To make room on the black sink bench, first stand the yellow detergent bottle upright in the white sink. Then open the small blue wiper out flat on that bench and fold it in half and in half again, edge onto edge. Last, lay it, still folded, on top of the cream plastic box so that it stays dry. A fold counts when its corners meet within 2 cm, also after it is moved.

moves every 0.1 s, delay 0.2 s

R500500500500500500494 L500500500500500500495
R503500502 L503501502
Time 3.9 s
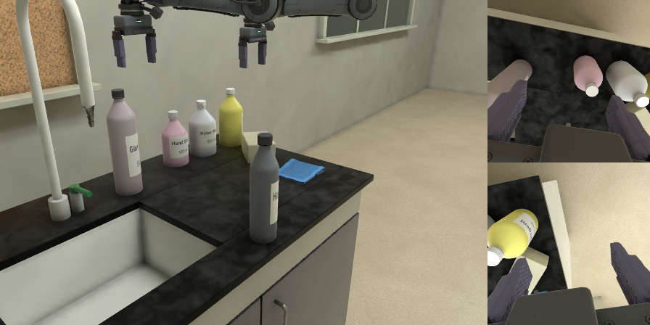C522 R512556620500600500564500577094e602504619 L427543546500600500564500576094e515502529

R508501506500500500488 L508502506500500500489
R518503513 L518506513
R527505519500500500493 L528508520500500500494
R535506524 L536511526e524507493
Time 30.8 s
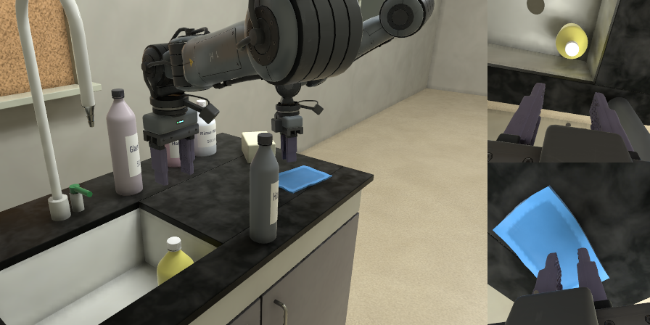C522 R536609524507599490458512590023e591504491 L470579430500600500564500577055e518505357

R495515506498483500500
R498518503499491500500
R499518501
R500514500
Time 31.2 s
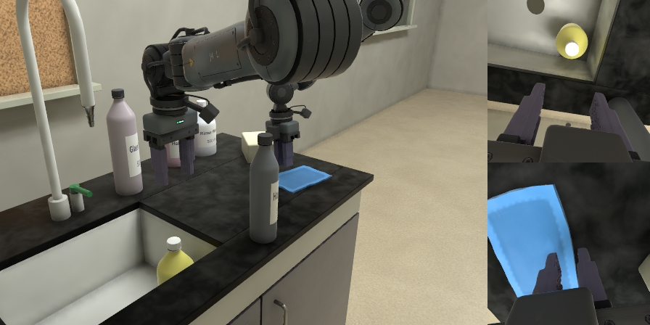C522 R534616528509599489436514575023e581501499 L469579430500600500564500577055e518505357

R500509500500500500491
R501505499
R501502498500500500485
hold
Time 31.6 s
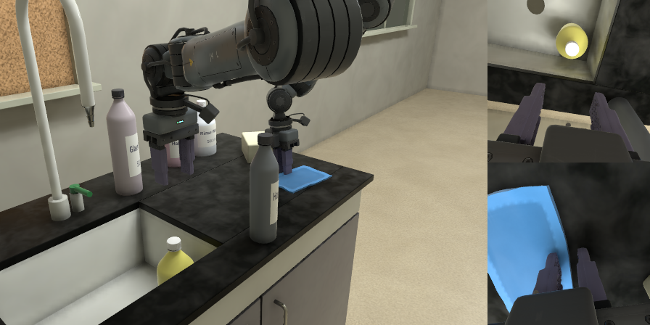C522 R534620528509599489436514575022e577500500 L470579430500600500564500577055e518505357

R502502497500501500478
hold
R504503497
hold
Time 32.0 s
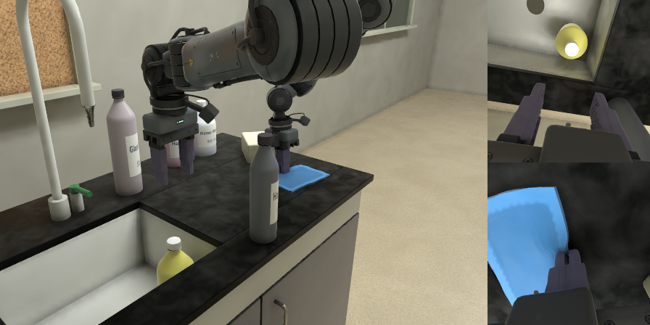C522 R534620527509599489436514576003e578501500 L470579430500600500564500577055e518505357

R504504498
R504504498
hold
R504504498
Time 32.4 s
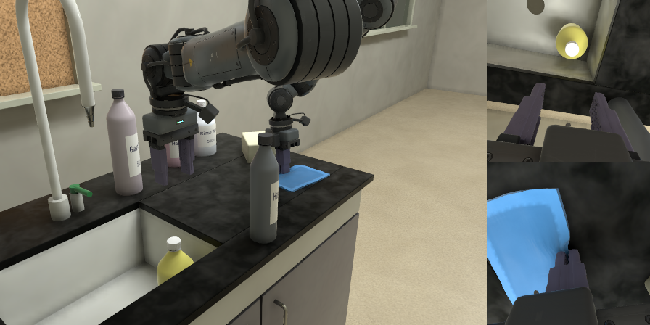C522 R534620527509599489436514576003e578501499 L469579430500600500564500577055e518505357

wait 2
R505502498502500501500
R507499497504500503500
R508493495508500506500
R507487493511500509500
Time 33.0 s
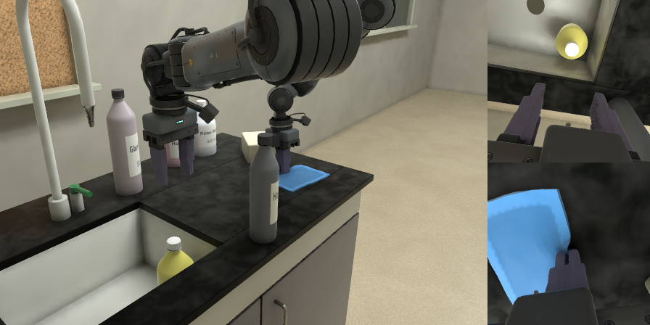C522 R534620527507599491436511576003e583502498 L469579430500600500564500577055e518505357

R507485490513500511500
R508485490514500513500
R509487488514500513500
R510489487515500513500
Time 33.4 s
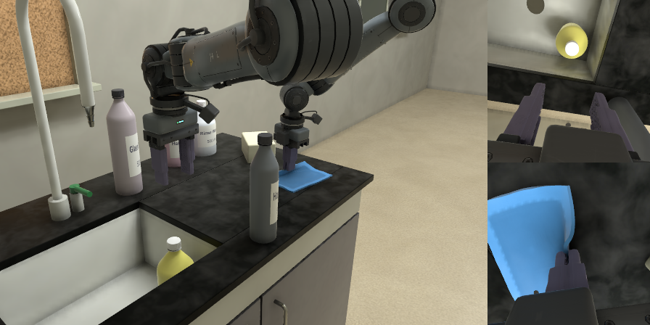C522 R538614523494599508435490576003e606501492 L470579430500600500564500577055e518505357

R510491486515500513500
R512494486515500513500e526492484
R513499486515500513500
R514504484515500512500
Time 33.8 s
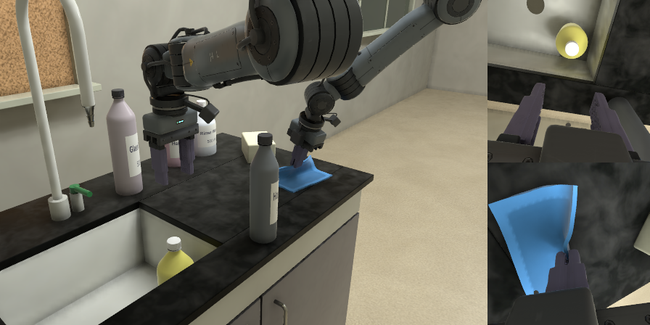C522 R542610517475593529440462570003e621496487 L470579430500600500564500577055e518505357

R514508485514500511500
R514511485512500510500
R512511487509500508500
R511511488507500505500
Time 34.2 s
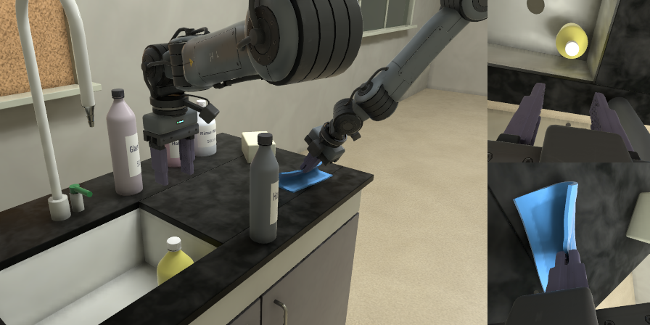C522 R548612511460579546448439560003e622498477 L470579430500600500564500577055e518505357

R508508492505500503500
R504505494503500502519
hold
hold
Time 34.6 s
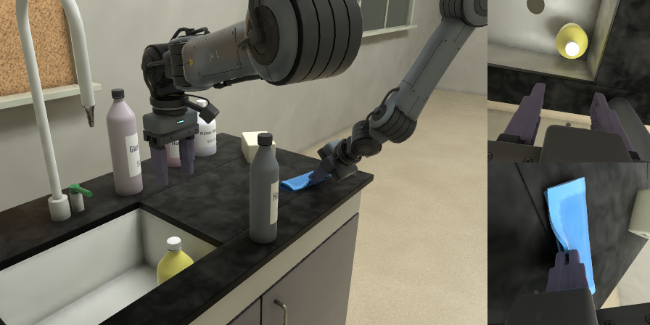C522 R552616506455571553453430554003e619500471 L470579430500600500564500577055e518505357

hold
R500500500
hold
R501500499
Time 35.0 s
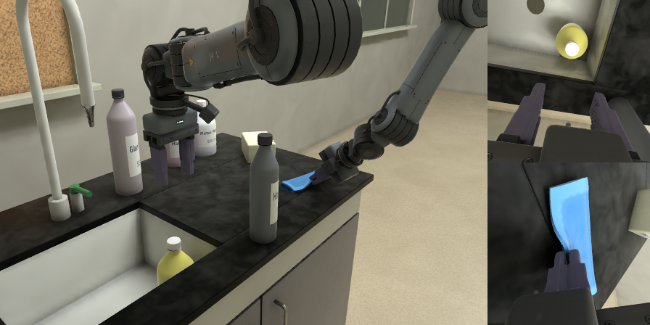C522 R553616506454571554453429553019e619500471 L470579430500600500564500577055e518505357

R502499498499500500500
R503496496498500499500
R505490495495501496500
R505484494491501493503
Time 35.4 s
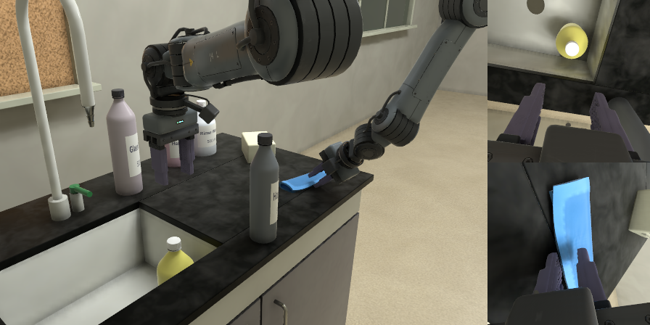C522 R553616505454571553453430554022e620499471 L470579430500600500564500577055e518505357

R505480497488504492500
R502480500486509493504
R499484501486516495500
R499490503488521498505
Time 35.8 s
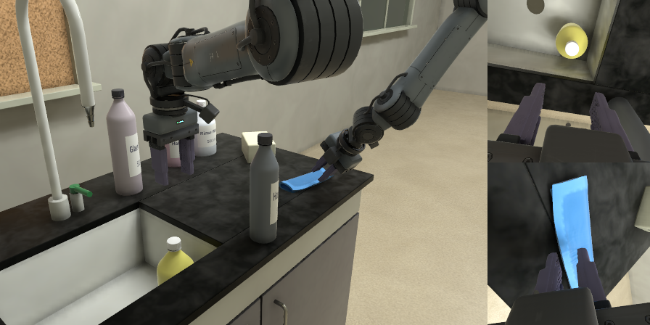C522 R555608503465583544450444566022e630493476 L470579430500600500564500577055e518505357

R498494503489525500500
R499496503489527500500
R498496503489527501500
R498496504489527501504
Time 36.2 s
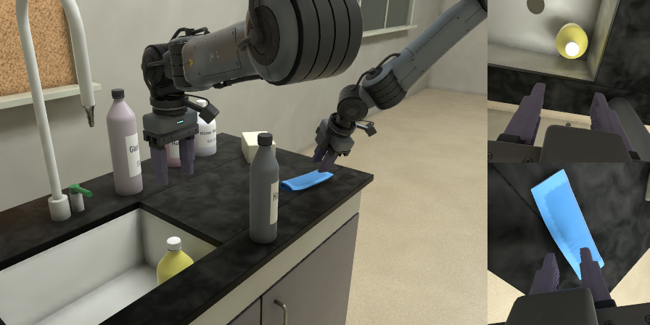C522 R555604504480591536475459588028e630494471 L470579430500600500564500577055e518505357

R498496504489527501500
R497496503489527501500
R497497502490527501500
R497497502490527500504
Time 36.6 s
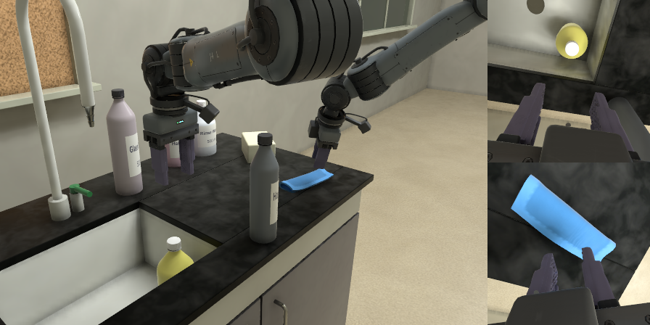C522 R554602506492596526514475596032e625497462 L470579430500600500564500577055e518505357

R497496502489528500500
R497495502489527501500
R497496502490525501500
R497497502492522500500
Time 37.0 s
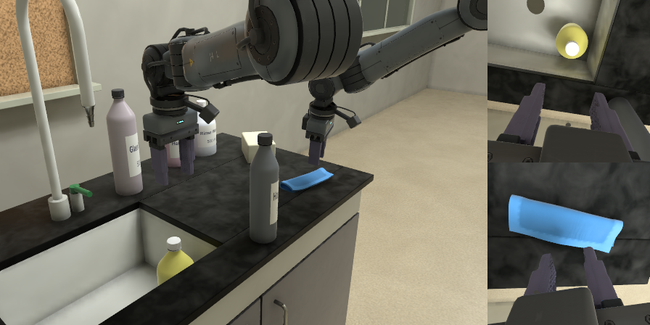C522 R552601507499599512553490584036e613500451 L470579430500600500564500577055e518505357

R497497501494516500500
R499498500496509500500
R500499500499504500500
hold
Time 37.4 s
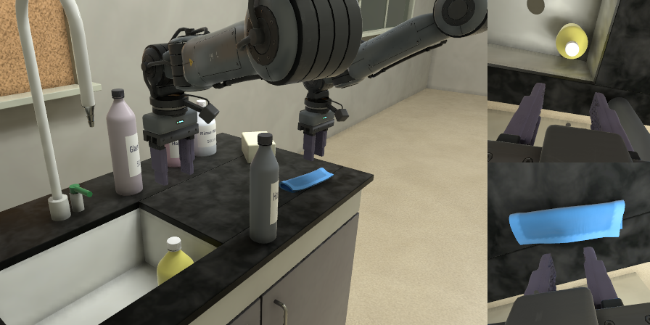C522 R551599507500600500575500566036e604502446 L469579430500600500564500577055e518505357

R500500500500500500500
hold
hold
R503504503499500501504
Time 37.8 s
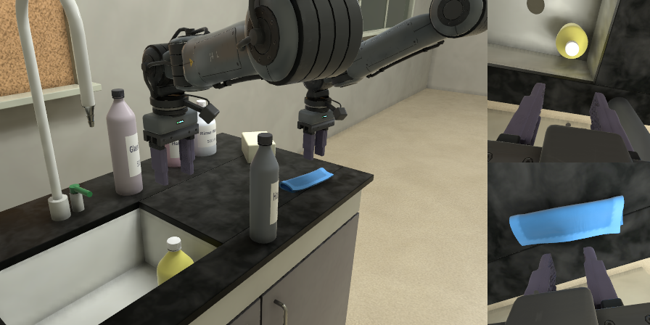C522 R551599507500600500576500565036e603502446 L470579430500600500564500577055e518505357

R507509508499500502508
R511515515498501503500
R515520520497501504511
R517522522496501505500
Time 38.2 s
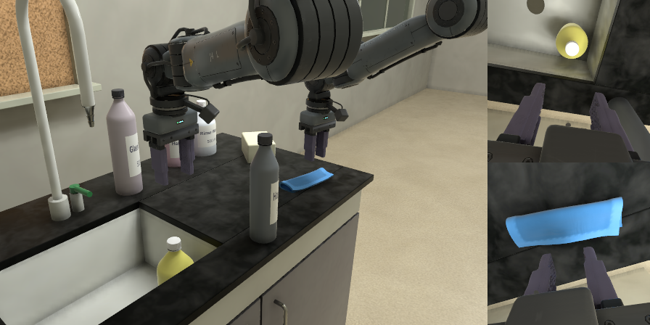C522 R553602509498600499576502564042e600503447 L470579430500600500564500577055e518505357

R518522521496501505500
R516521519496501504500
R513520516497501503500
R508519511
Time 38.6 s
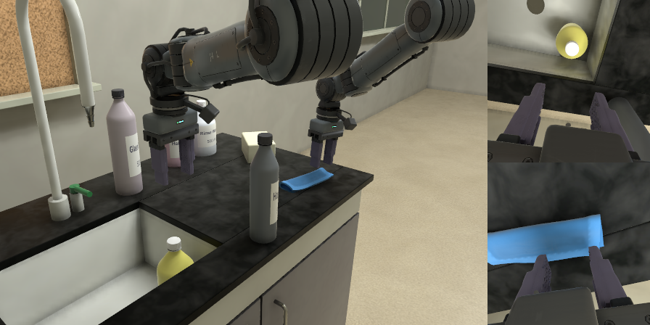C522 R561612519491599493577512563047e593506456 L470579430500600500564500577055e518505357

R504517505500500501500
R501512501
R500507500500500500482
R499504499
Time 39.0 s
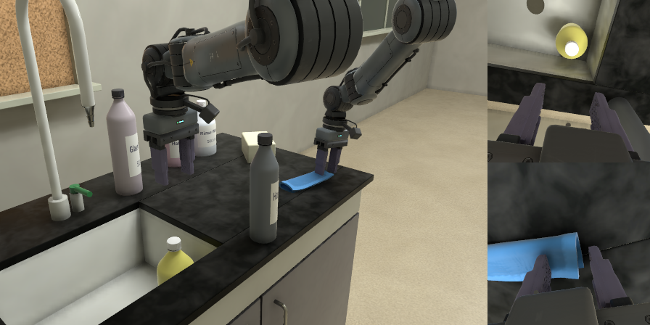C522 R564619522488599491577515562047e592507464 L470579430500600500564500577055e518505357

R498504498500500500464
R496504497
R495504496499500501460
R494503495499500501490
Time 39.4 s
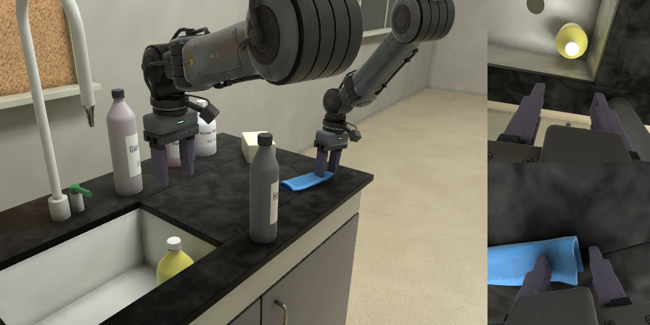C522 R564620523489599491577514562043e592507463 L470580430500600500564500577055e518505357

R496503495500500501490
R499504496500501500495
R499504496
R498504495
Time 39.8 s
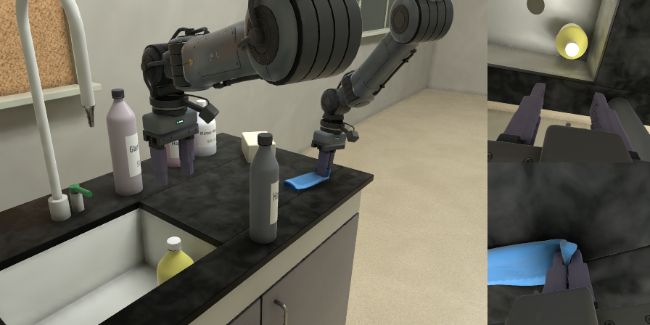C522 R562620522488599491577515562007e591507463 L470579430500600500564500577055e518505357

hold
R498504495
hold
hold
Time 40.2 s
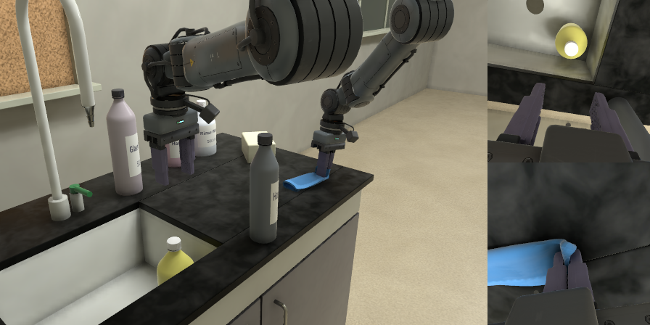C522 R561620521488599491577515562006e591507463 L470579431500600500564500577055e518505357

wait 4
Re504500504
Re508500507
R499503496500500499500
R499500495502500497500
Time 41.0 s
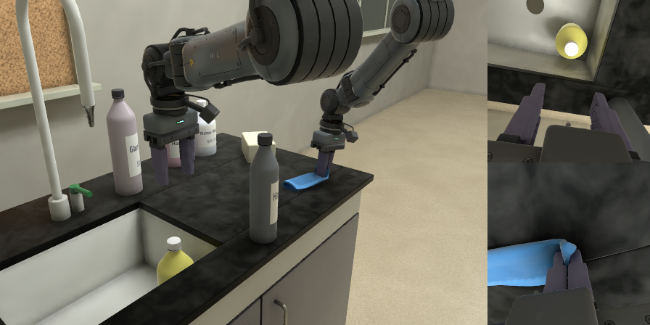C522 R561620521488599491577515562006e593507464 L470579430500600500564500577055e518505357

R498494495504500495500
R497486496507500491500
R495480496510500488500
R491477494511500486500
